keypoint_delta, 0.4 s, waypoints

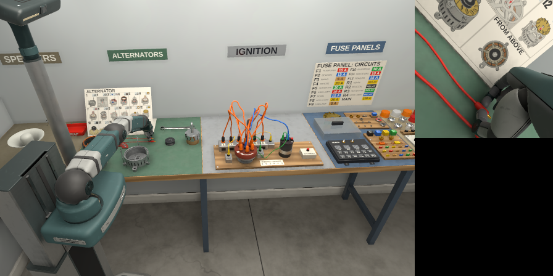R -378 1038 1447, 11 99 0, -3 0 100, 0, tips 17 36 106, 19 55 108, 7 44 66. Base. Camera 1895, -1 58 81, 100 2 0

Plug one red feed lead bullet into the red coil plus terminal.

R484451478523497533519492533t501508496i501492495m500500496 B500500500
